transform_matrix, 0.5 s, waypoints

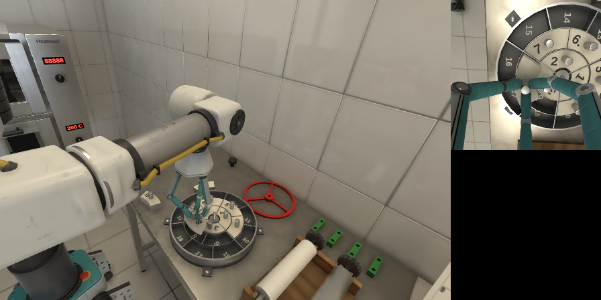R 294 -531 103, 0 0 -100, 79 -61 0, 9, tips 0 -11 199, 9 5 199, -9 5 199. Base. Camera 6 -819 543, 70 50 -51, 61 -79 7
matrix: 0.613 0.790 -0.005 0.294 0.790 -0.613 0.002 -0.531 -0.002 -0.005 -1.000 0.103; gripper: 0.009; thumb: 0.000 -0.011 0.199; index: 0.009 0.005 0.199; middle: -0.009 0.005 0.199
base: 0.000 0.000 0.000

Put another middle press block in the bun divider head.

matrix: 0.599 0.801 -0.004 0.292 0.801 -0.599 0.000 -0.532 -0.003 -0.003 -1.000 0.084; gripper: 0.000; thumb: 0.000 -0.001 0.195; index: -0.003 -0.002 0.194; middle: 0.003 -0.004 0.194
